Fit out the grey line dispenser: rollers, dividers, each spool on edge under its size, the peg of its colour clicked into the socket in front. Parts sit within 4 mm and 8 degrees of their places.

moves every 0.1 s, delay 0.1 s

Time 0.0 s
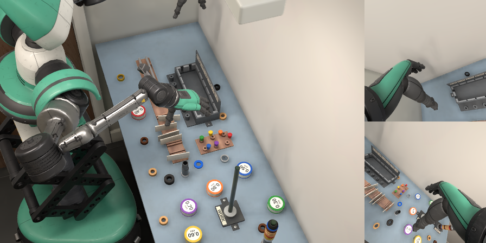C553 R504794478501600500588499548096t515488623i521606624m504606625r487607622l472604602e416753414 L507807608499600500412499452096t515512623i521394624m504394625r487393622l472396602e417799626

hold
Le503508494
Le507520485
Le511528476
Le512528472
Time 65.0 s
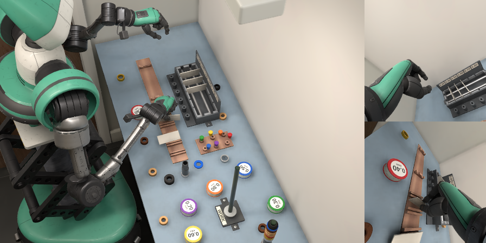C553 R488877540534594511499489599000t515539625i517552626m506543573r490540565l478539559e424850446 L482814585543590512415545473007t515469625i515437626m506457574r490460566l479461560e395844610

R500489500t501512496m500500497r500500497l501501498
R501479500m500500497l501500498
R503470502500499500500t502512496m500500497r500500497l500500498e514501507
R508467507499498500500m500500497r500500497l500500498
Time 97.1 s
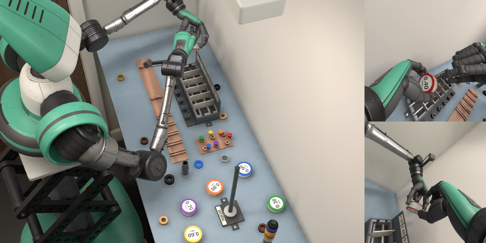C553 R506825584530574560504436577021t515522624i515572626m506544574r490540566l478539560e474840462 L510837595497565424400500504052t515489624i524422625m506422625r490458556l478458551e417824593

hold
hold
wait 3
R502503502
R504506505501499499500
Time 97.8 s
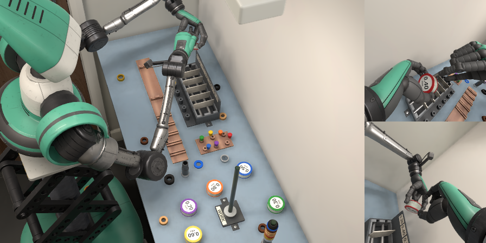C553 R507826584531574560504436577021t515522624i515572626m506544574r490540566l478539560e474840462 L509837595497565424400500504052t515489624i524422625m506422625r490458556l478458551e416824594

R505510509
R505513511e504495504
R504513510e506494503
R504510507e507494501
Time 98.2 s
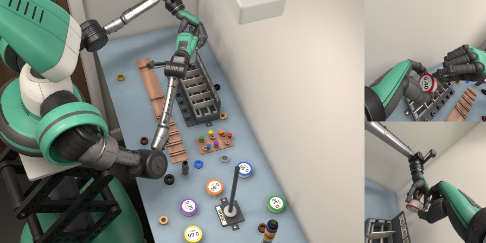C553 R508829587530573561503435576021t515522624i515572626m506544574r490540566l478539560e475839463 L510837595497565424400500504052t515489624i524422625m506422625r490458556l478458551e416824594

Re504497501
R501501501
L499499500
hold
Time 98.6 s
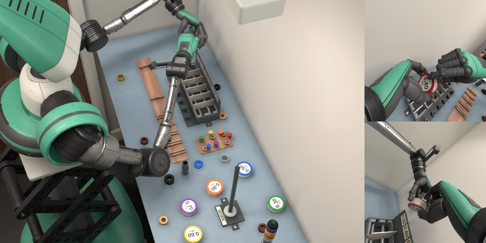C553 R509832589531573561503435576021t515522624i515572626m506544574r490540566l478539560e476837463 L510837595497565424400500504052t515489624i524422625m506422625r490458556l478458551e416824594

hold
Rt500506500i500494500
hold
Rt500506500i500494500
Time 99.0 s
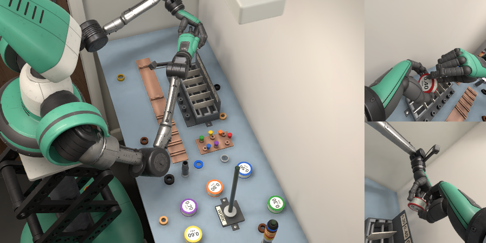C553 R509832589531573561503435576018t515524625i515570626m506544574r490540566l478539560e476837463 L509837595497565424400500504052t515489624i524422625m506422625r490458556l478458551e416824594

Rt500505500i500494500
Rt500505500i500494500
Rt500499500i500494500
Rt500503499i500496499
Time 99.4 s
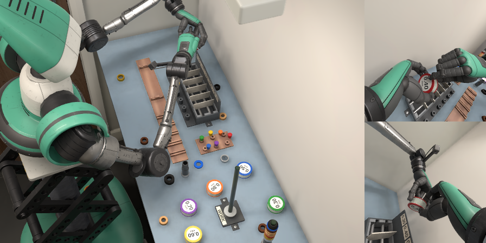C553 R509832589531573561503435576011t515528625i515564626m506544574r490540566l478539560e476837463 L509837595497565424400500504052t515489624i524422625m506422625r490458556l478458551e416824594

Rt501508497i501492497m500500498r500500498l501501499
Rt501514496i502490496m500500497r500500497l501501497
Ri502489496 Lt502484499r500499500
Rm500500497r500500497l501500497
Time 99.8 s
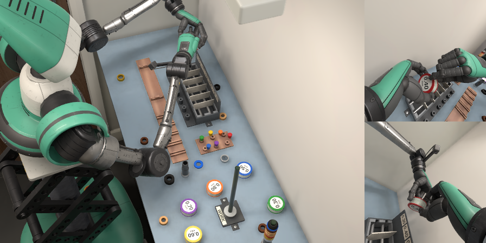C553 R510832589531573561503435576010t515529624i515563625m506544572r490540564l479540558e476837463 L509837595497565424400500504052t515489624i524422625m506422625r490458556l478458551e416824594

Rm500500497r500500497l501500498
Rm500500497l500500498
Rm500500497r500500497l500500498
hold
Rm500500497r500501497l500501498 Lt501488499i499506499m500505499
R499500500 L500500500t500496500i500502500m500502500
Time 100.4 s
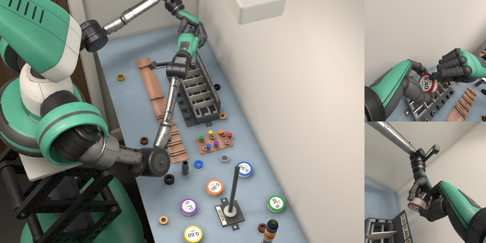C553 R510832589531573561503435576010t515529624i516563625m506544567r490540559l479540554e476837463 L509837595497565424400500504052t516489625i524422625m506422625r490457556l478458551e416824594

R499501500m500500497r500501498l500501498 L500501500t500501500i500499500m500499500
Lt500501500
R500500500m500501498r500501498l500501498 Lt500501500i500498500m500498500
R500499500 L500499499t500502500i500497500m500497500
R500498499 L500498500t500505500i500492500m500493500r500501501l500501501
